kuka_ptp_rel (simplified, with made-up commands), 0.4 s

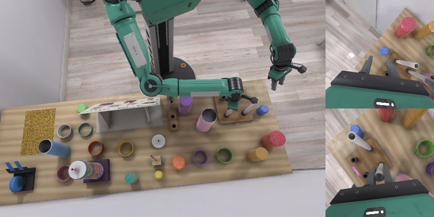R joints 58 2 -76 72 -131 74 20, 625 137 965, 21 23 -95, 73 -68 0, 20. L joints 24 42 -24 105 -147 87 40, 622 371 1018, 42 9 -90, 22 -98 1, 43. Torso joints 820. Base. Camera 811 -320 1975, -31 9 -95, 40 92 -4

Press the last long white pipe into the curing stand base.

R: PTP_REL {A1 -0.06, A2 -0.04, A3 -0.04, A4 -0.15, A5 -0.04, A6 -0.13, A7 -0.06}
R: GRIP(0.0)
